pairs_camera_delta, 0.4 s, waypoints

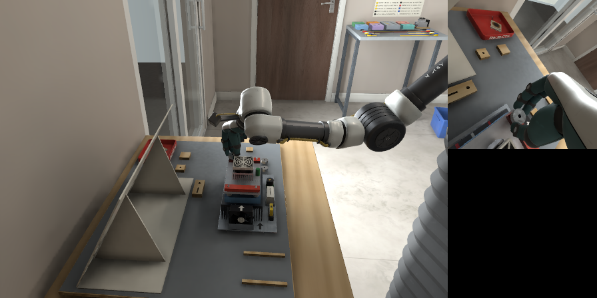R 26 14 964, 2 86 52, -40 -47 79, 17, tips 14 31 125, 24 63 126, 6 62 125, -10 42 57, -22 41 52. Base. Camera 1466, -2 -85 -52

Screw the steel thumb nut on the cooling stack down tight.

position x=+0 y=+0 z=+0 rotation rx=-1.1 ry=-35.2 rz=-21.7 grip=+5 thumb thumb_x=+0 thumb_y=-3 thumb_z=+0 index index_x=-1 index_y=+2 index_z=+0 middle middle_x=+0 middle_y=+2 middle_z=+0 ring ring_x=-1 ring_y=+0 ring_z=+0 little little_x=+0 little_y=-1 little_z=+1 | base forward=+0 left=+0 turn_left=+0.0
